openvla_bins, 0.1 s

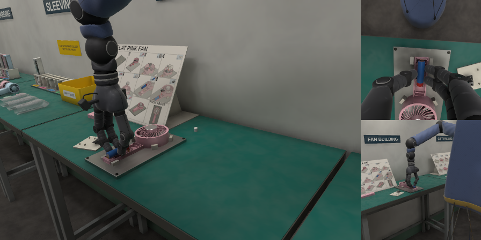R -175 72 762, 6 94 35, -73 -20 65, 16, tips 0 -20 177, 15 18 178, -15 18 178. Base. Camera 376, -7 -93 -36

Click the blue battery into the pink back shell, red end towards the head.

128 128 128 128 128 128 32 128 128 128 128 128 128 128 128 128 128 128 128
